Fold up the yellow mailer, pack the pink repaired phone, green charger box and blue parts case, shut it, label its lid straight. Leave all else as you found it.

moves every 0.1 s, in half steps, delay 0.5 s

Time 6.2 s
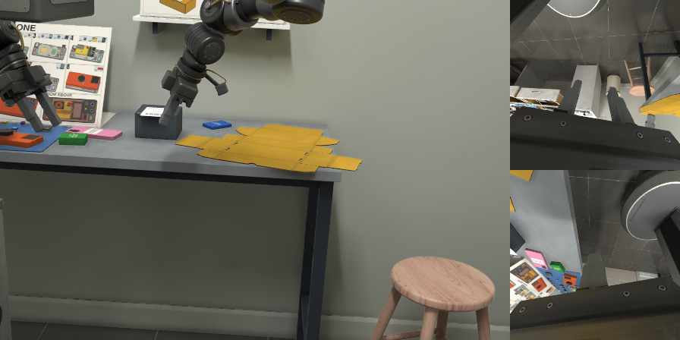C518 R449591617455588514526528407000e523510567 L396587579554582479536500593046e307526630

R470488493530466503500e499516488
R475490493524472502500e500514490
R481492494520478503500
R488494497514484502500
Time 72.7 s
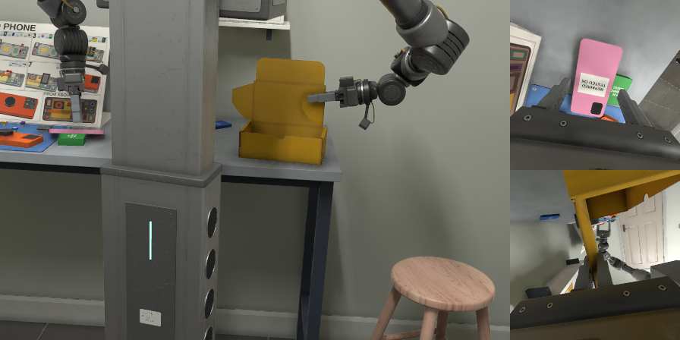C518 R540583675403519515484500401008e604536608 L383611682512597477521475405082e340498675

hold
L500500500500500500492
hold
L500500500
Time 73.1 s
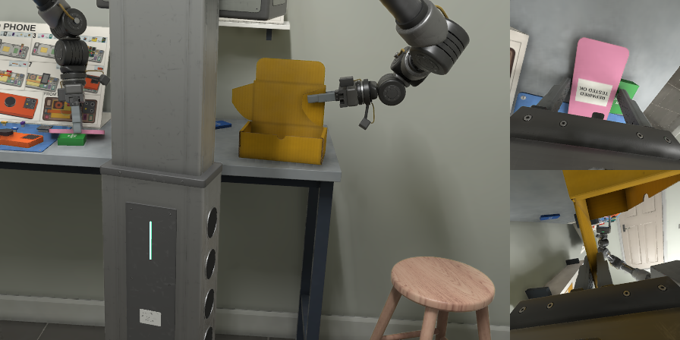C518 R540583675403520515485500401008e604536608 L384617681511597477521475405082e343502676

L500500500500500500492
hold
L500498500502500499492
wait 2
L500500500
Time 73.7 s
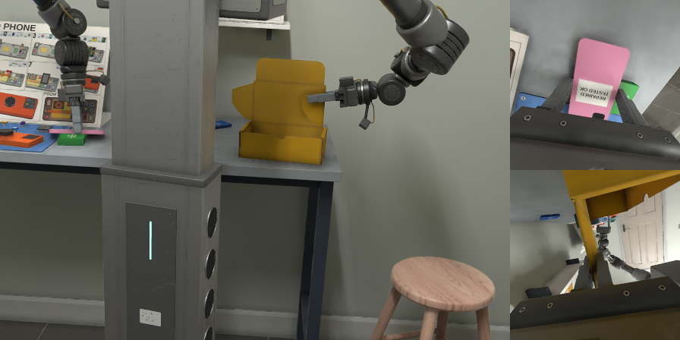C518 R540583675403520515485500401008e604536608 L384617681511597478521476405071e343502676

hold
hold
L500484500
L500468500
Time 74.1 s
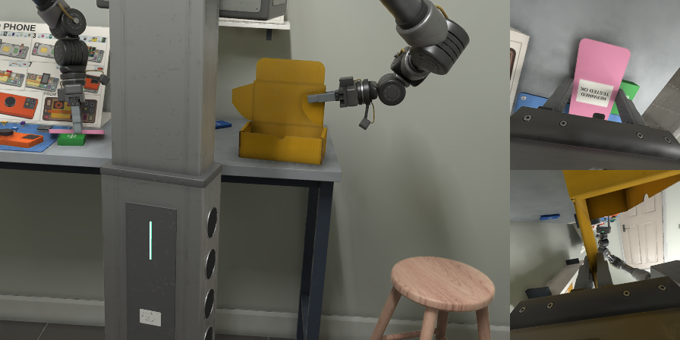C518 R540583675403520515485500401008e604536608 L384617681512597478520476405071e342502675

L500460500
L500464500
L500476500
L500488500
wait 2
